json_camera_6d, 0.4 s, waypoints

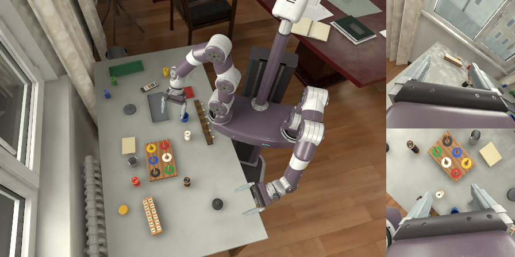R -103 -80 1389, -16 81 57, -94 -30 15, 94. L 206 319 1166, -94 34 -7, -34 -93 15, 94. Base. Camera 1373, 0 -53 -85
{"right": {"position": [-0.103, -0.080, 1.389], "rotation": [-0.292, 0.512, -0.808, -0.943, -0.296, 0.153], "gripper": 0.094}, "left": {"position": [0.206, 0.319, 1.166], "rotation": [0.016, -0.161, -0.987, -0.344, -0.928, 0.146], "gripper": 0.094}, "base": [0.000, 0.000, 0.000]}

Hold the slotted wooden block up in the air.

{"right": {"position": [-0.171, 0.037, 1.367], "rotation": [-0.075, 0.490, -0.869, -0.997, -0.069, 0.047], "gripper": 0.075}, "left": {"position": [0.206, 0.319, 1.167], "rotation": [0.017, -0.162, -0.987, -0.344, -0.928, 0.146], "gripper": 0.094}, "base": [0.000, 0.000, 0.000]}
